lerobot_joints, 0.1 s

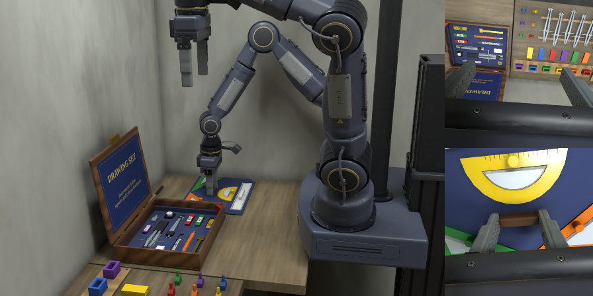R joints -13 48 -15 101 -16 33 17, 475 -172 22, 0 0 -100, 0 100 0, 49. L joints -5 5 3 62 -22 114 -1, 375 322 496, 0 0 -100, 0 100 0, 110. Torso joints 484. Base. Camera 92 1321 695, 21 -92 -33, -98 -22 -3
{"right_j1.pos": -13.2, "right_j2.pos": 48.5, "right_j3.pos": -14.7, "right_j4.pos": 101.0, "right_j5.pos": -16.5, "right_j6.pos": 33.5, "right_j7.pos": 17.1, "right_grip.pos": 45, "left_j1.pos": -5.0, "left_j2.pos": 4.8, "left_j3.pos": 2.6, "left_j4.pos": 62.1, "left_j5.pos": -22.1, "left_j6.pos": 114.2, "left_j7.pos": -1.3, "left_grip.pos": 100, "t1.pos": 484.2, "forward.pos": 0.0, "left.pos": 0.0, "turn_left.pos": 0.0}

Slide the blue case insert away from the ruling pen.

{"right_j1.pos": -13.2, "right_j2.pos": 48.4, "right_j3.pos": -14.6, "right_j4.pos": 100.9, "right_j5.pos": -16.4, "right_j6.pos": 33.7, "right_j7.pos": 17.1, "right_grip.pos": 59, "left_j1.pos": -5.0, "left_j2.pos": 4.8, "left_j3.pos": 2.6, "left_j4.pos": 62.1, "left_j5.pos": -22.1, "left_j6.pos": 114.2, "left_j7.pos": -1.4, "left_grip.pos": 100, "t1.pos": 484.3, "forward.pos": 0.0, "left.pos": 0.0, "turn_left.pos": 0.0}
